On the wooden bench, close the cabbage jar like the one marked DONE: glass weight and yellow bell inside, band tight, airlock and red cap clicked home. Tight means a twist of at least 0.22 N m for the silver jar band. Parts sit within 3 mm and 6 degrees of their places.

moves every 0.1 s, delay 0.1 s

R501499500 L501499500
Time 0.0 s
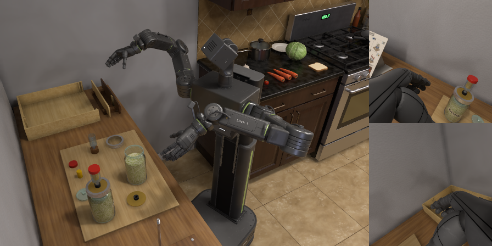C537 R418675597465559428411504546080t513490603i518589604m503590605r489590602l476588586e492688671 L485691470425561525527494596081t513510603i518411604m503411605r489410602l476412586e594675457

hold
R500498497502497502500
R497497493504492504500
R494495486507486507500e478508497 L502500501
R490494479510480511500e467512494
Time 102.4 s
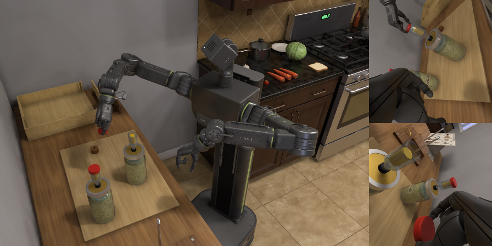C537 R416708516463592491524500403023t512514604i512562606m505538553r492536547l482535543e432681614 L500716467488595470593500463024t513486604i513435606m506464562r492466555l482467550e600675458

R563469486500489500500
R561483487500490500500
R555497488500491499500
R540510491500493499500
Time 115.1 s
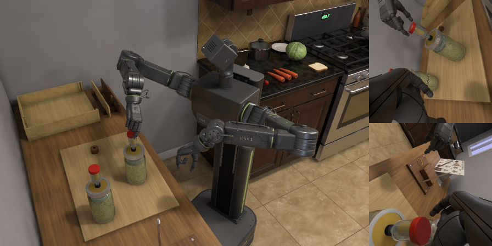C537 R446706508465593486542502409039t513504605i513574606m505537562r491533556l482533550e433675606 L500716467488595470593500463024t513486604i513435606m506464562r492466555l482467550e600675458

Rt500501500i500499500m499500500l501500500
Rt500504500i500494500m500500499l501500499
Rt500497500i500502500m500500501r500500501l500499500
Rt500501500i500499500l500499500
Rt500506500i500496500l500500501
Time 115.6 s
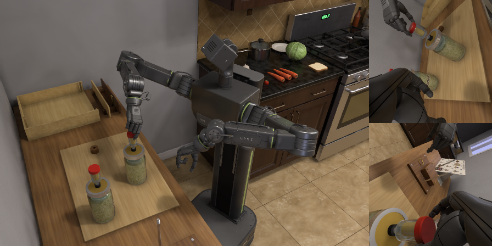C537 R446708508465593486542502409032t513508605i513571606m505537562r491534555l482533550e432675606 L500716467488595470593500463024t513486604i513435606m506464562r492466555l482467550e600675458

Rt500510500i500490500
Rt500504500i500496500m500500499r500500499l500501499
Rt500506499i500494499m500500497r500500497l501500498
Rt500507499i500493499
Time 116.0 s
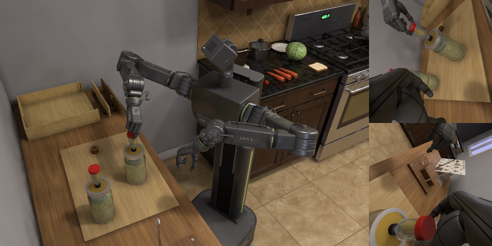C537 R446708508465593486542502409024t513514605i513565606m505537562r491534555l482533550e432675606 L500716467488595470593500463024t513486604i513435606m506464562r492466555l482467550e600675458

Rm500500497l501500498
R501499501i501494499m500500497r500500498l500500498
R501498501r500500498l500500498
R501497501m500500497r500500498l500500498
R501496501r500501498
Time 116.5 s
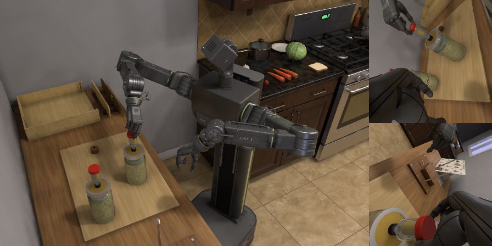C537 R446708508465593486542502409023t513515605i513565605m505537558r492534552l482533547e432675606 L500716467488595470593500463024t513486604i513435606m506464562r492466555l482467550e600675458

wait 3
Rt500505499i500496499l500501499
Rt500502500i500498500l500501500
Rt500499500i500501500l500500501
Rt500498500i500501500l500499501
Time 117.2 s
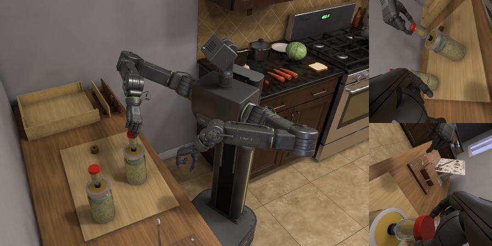C537 R446707508465593486542502409023t513514605i513565605m505537556r492535550l482534545e432675606 L500716467488595470593500463024t513486604i513435606m506464562r492466555l482467550e600675458

Rt500498500i500502500l500499500
Rt500497500i500502500
Rt500494500i500506500m500500501r500500501l501500500
Rt500494500m500500504r500500502l501500501
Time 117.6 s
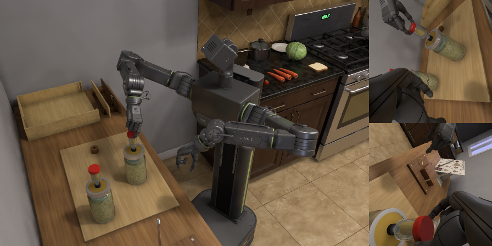C537 R446707508465593486542502409027t513512605i513567605m505537556r492535550l482533546e433675606 L500716467488595470593500463024t513486604i513435606m506464562r492466555l482467550e600675458

Rm500500505l500500503
Rr500500502l500500503
R501498501m500500503
R501490501r500500502
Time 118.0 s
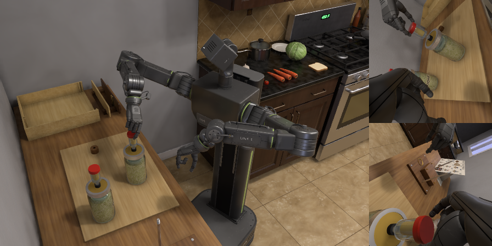C537 R446707508465593486542502409035t513506605i513572605m505537560r492535552l482533548e433675606 L500716467488595470593500463024t513486604i513435606m506464562r492466555l482467550e600675458

R500480503l500500501
R495471513500500499500
R488469525r500500501
R479477541500500498500r500499501e503510535
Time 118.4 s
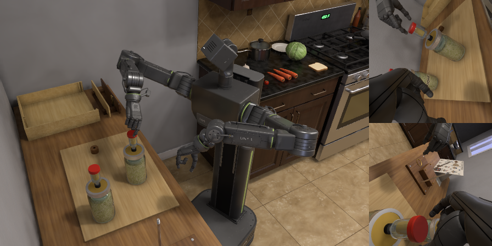C537 R446702509465593486542502409035t513506605i513572605m505537562r492535554l482533550e433674607 L500716466488595470593500463024t513486604i513435606m506464562r492466555l482467550e600675458

R472489553500501498500e503521546
R470499558500501498500e505527549
R471504557500501498500
R477505546
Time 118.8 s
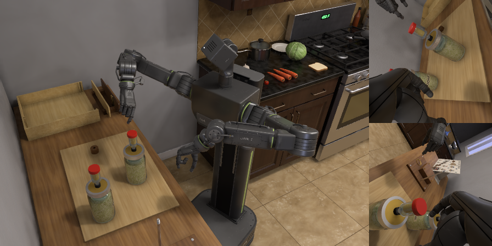C537 R438697524467593485541500409036t513506605i513572605m505537562r492534555l482533550e434679620 L500716467488595470593500463024t513486604i513435606m506464562r492466555l482467550e600675458

R484504534501500499500
R491502520501500499500
hold
hold
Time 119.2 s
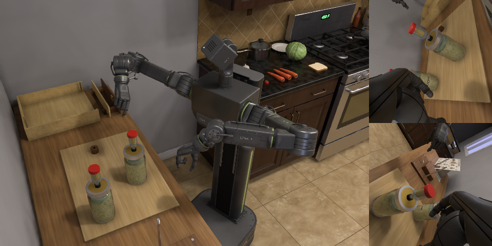C537 R431698536469594485541500409036t513506605i513572605m505537562r492534555l482533550e436687630 L500716467488595470593500463024t513486604i513435606m506464562r492466555l482467550e600675458

hold
hold
hold
hold
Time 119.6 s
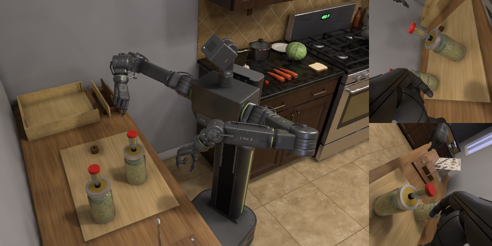C537 R431699537469594486541500409036t513506605i513572605m505537562r492534555l482533550e436687631 L500716467488595470593500463024t513486604i513435606m506464562r492466555l482467550e600675458

hold
hold
hold
hold
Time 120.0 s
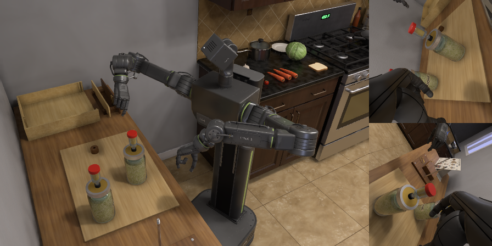C537 R431699537469594486541500409036t513506605i513572605m505537562r492534555l482533550e436687631 L500716467488595470593500463024t513486604i513435606m506464562r492466555l482467550e600675458

done
